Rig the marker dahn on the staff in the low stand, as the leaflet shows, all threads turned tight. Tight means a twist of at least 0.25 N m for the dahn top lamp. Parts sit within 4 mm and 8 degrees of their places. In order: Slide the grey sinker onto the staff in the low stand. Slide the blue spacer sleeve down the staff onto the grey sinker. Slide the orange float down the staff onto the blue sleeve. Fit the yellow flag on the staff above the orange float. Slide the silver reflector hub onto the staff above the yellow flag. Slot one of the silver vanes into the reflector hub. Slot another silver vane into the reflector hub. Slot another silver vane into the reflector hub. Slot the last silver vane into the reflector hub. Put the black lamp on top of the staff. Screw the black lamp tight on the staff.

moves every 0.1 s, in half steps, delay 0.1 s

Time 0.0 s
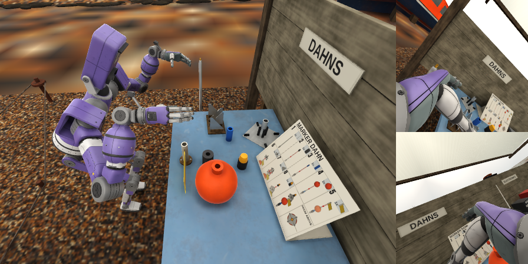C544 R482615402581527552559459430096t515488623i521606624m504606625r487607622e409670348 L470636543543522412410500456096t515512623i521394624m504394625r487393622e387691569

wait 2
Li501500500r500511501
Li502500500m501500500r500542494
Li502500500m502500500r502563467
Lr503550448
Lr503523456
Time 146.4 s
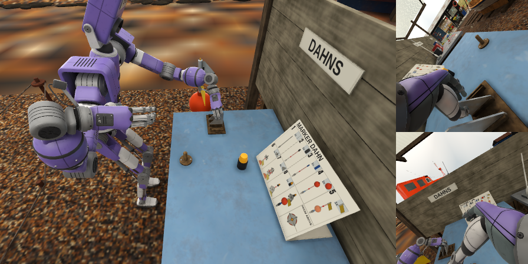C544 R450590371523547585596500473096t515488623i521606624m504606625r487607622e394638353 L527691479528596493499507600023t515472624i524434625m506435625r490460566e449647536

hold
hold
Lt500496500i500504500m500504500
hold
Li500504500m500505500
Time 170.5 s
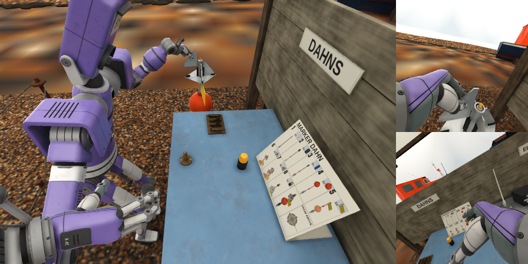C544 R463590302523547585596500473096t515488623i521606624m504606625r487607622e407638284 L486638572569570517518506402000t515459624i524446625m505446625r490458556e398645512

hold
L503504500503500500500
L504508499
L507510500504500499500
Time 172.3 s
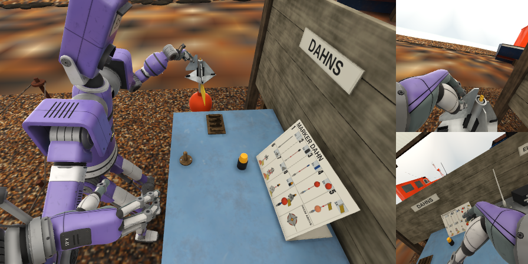C544 R463590302523547585596500473096t515488623i521606624m504606625r487607622e407638284 L488647572569570519519509402000t515459624i524446625m505446625r490457556e397650509

L502536499498498501500
L500528500
L500516500
hold
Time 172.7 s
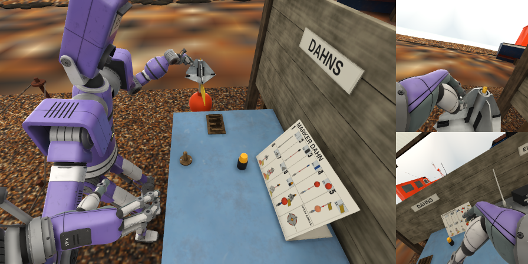C544 R463590302523547585596500473096t515488623i521606624m504606625r487607622e407638284 L488654572568570519519508402000t515459624i524446625m505446625r490457556e397652507

hold
hold
L500504500
L501510502500502500500
L500516500e493500498
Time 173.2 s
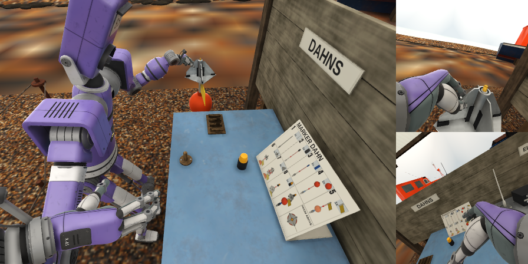C544 R463590302523547585596500473096t515488623i521606624m504606625r487607622e407638284 L488655572569570519519508402000t515459624i524446625m505446625r490457556e397653506

L500516500e493500498
L500514500
L500512500
L500506500
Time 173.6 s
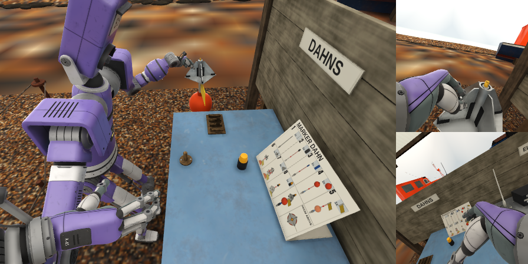C544 R463590302523547585596500473096t515488623i521606624m504606625r487607622e407638284 L488657572569570519518508402000t515459624i524446625m505446625r490457556e396653506

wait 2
Lt501491497i499505498m500504498
Lt499500500i500501500m500501500
Lt500501500i500499500m500499500
Lt500501500i500498500m500498500
Lt500501500i500498500m500498500
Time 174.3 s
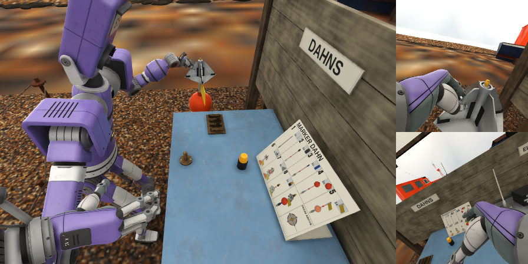C544 R463590302523547585596500473096t515488623i521606624m504606625r487607622e407638284 L488658572569570519518508402002t515461624i524444625m505445625r490457556e396653506

Lt500502500i500497500m500497500
Lt500509500i500492500m500492500r500502504
Lt500511500i500491500m501491500r500501505
Lm501493500r500501505
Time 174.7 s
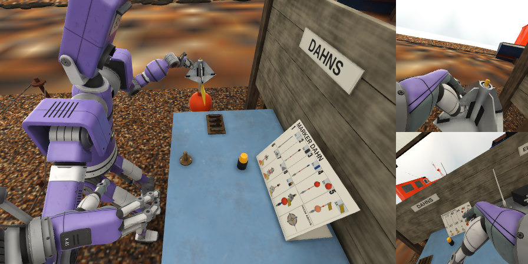C544 R463590302523547585596500473096t515488623i521606624m504606625r487607622e407638284 L488658572569570519518508402012t515466624i524439625m505439625r490458558e396653506

Li500496500m501496500r500501505
Lr500501505
Lr500501504
L494494499
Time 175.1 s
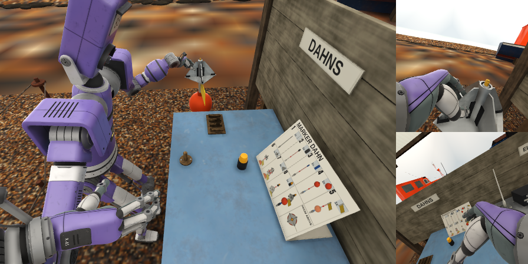C544 R463590302523547585596500473096t515488623i521606624m504606625r487607622e407638284 L488658572569570519518508402024t515473624i524433625m506433625r490459565e396653506

L484484495
L470470490
L458456487
L450442487
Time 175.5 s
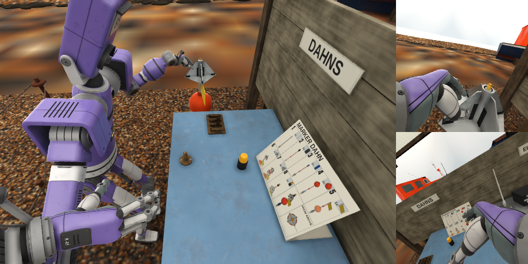C544 R463590302523547585596500473096t515488623i521606624m504606625r487607622e407638284 L482652570569570519519508402024t515473624i524433625m506433625r490460566e392653505

L450430487
L462424476500504503500t500506500i500494500m500494500e479478516
L483426458501508504500t500512500i500489500m500489500e488474521
L508442437506516508500t500516500i500484500m500484500e497476520
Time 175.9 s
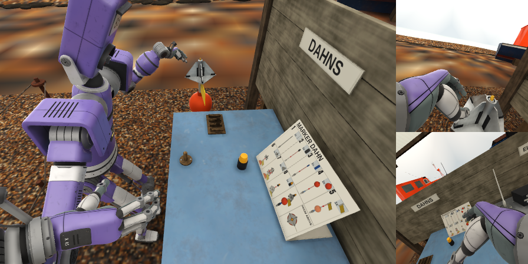C544 R463590303523547585596500473096t515488623i521606624m504606625r487607622e407638284 L474637565568571517516509402035t515478624i524428625m506428625r490460566e388649508

L532470419508522511500t500518500i500483500m500483500e504484515
L545490407507526512500t500514500i500487500m500487500e508484514
L548498404507528512500e512482516
L551500405507528512500e516478518
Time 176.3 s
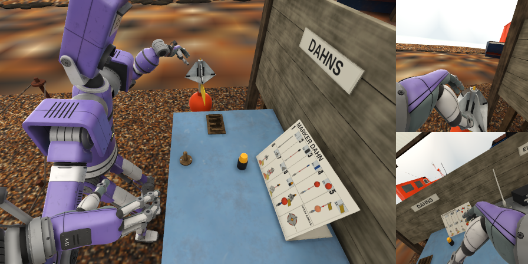C544 R463590302523547585596500473096t515488623i521606624m504606625r487607622e407638284 L482633546564576510498515401071t515496624i524410625m506410625r490460566e389645511

L553504403507528512500e523474520
L551506405507528512500e528468524
L551512405508528514500e533464528
L549512406507528512500e539458528
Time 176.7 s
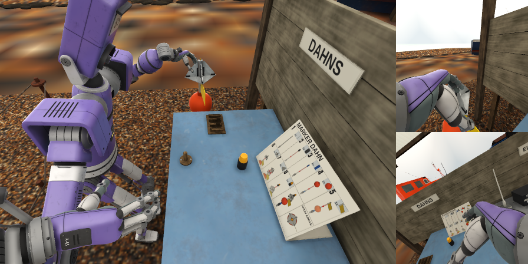C544 R463590302523547585596500473096t515488623i521606624m504606625r487607622e407638284 L493635525558582503477520405073t515497624i524410625m506410625r490460566e395639516

L550514403507528512500
L551518402507528512500
L551518405507528512500
L549520406507528512500e574486499
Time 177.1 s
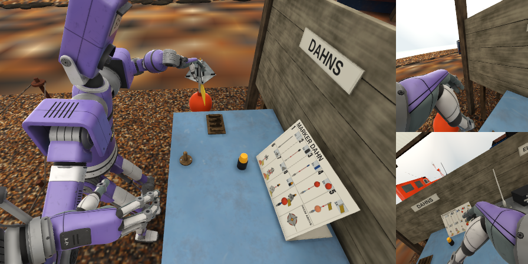C544 R463590302523547585596500473096t515488623i521606624m504606625r487607622e407638284 L503639504550587497456522413073t515497624i524410625m506410625r490460566e407628522

L551520407507528512500
L551522405506528511500
L553524403507528512500
L551526405507528512500
